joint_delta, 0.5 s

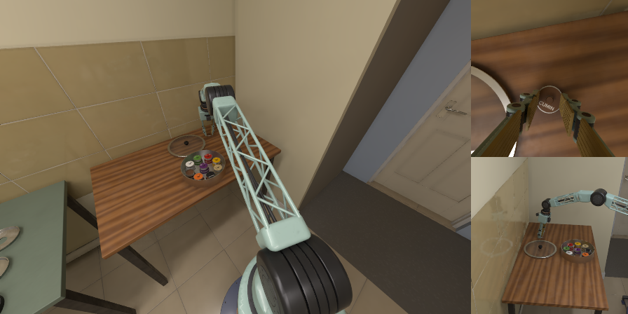R joints 20 73 39 0 57 0, 1111 -395 36, 18 -6 -98, -34 -94 0, 44. Torso joints 151. Base. Camera 46 157 769, 59 -47 -65, -62 -78 0

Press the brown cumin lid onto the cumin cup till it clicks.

R500500500500501500456 B500500500
